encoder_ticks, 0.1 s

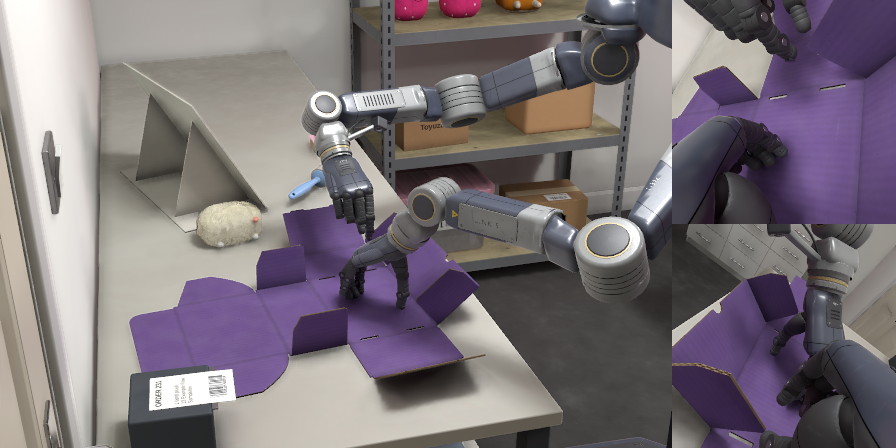R joints 25 70 -61 41 103 -93 -83, 570 -130 85, -11 16 -98, -11 98 17, 14, tips 16 26 124, 15 67 126, 7 43 71, -10 40 62, -22 40 56. L joints 22 63 -82 74 58 -53 5, 570 -3 17, 0 0 -100, -70 71 0, 71, tips 15 -7 125, 21 -93 125, 4 -92 125, -12 -95 121, -28 -95 107. Torso joints 558. Base. Camera 873 1368 792, -15 -90 -41, -98 18 -3
2328,2843,1352,2513,3214,995,1103,14,16,26,124,15,67,126,7,43,71,-10,40,62,-22,40,56,2303,2760,1116,2889,2709,1450,2109,71,15,-7,125,21,-93,125,4,-92,125,-12,-95,121,-28,-95,107,558,0,0,2048

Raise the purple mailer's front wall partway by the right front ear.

2326,2843,1353,2511,3214,995,1103,13,15,27,125,15,67,126,7,43,73,-10,41,64,-22,40,58,2309,2749,1110,2889,2703,1460,2106,77,15,-1,125,21,-93,125,4,-93,125,-12,-95,121,-28,-95,107,558,0,0,2048
